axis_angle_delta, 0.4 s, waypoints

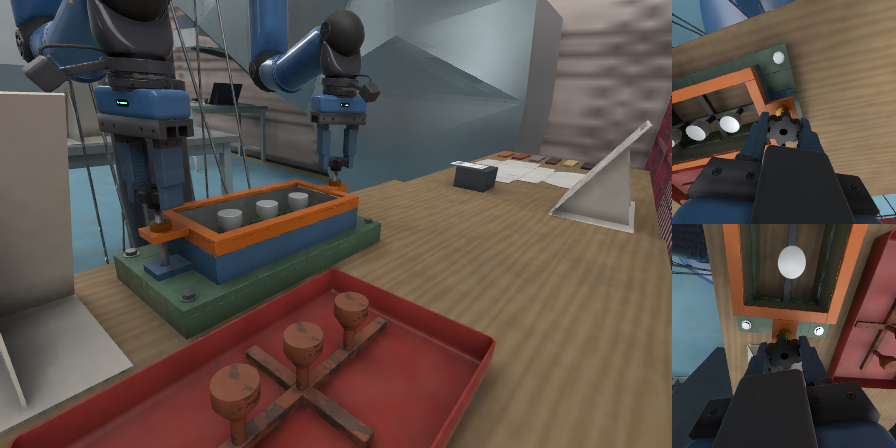R 340 -248 148, 0 0 -100, 98 19 0, 42. L 369 101 149, 0 0 -100, 52 85 0, 42. Base. Camera 754 -464 279, -52 78 -36, 82 57 5

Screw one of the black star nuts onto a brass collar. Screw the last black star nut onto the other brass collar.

right position: 0.0 0.0 -1.7; rotation: 0.00 -0.07 -1.00 6.5; gripper: 3.2
left position: 0.0 0.0 -1.7; rotation: 0.00 -0.04 -1.00 6.5; gripper: 3.2
base: 0.0 0.0 0.0
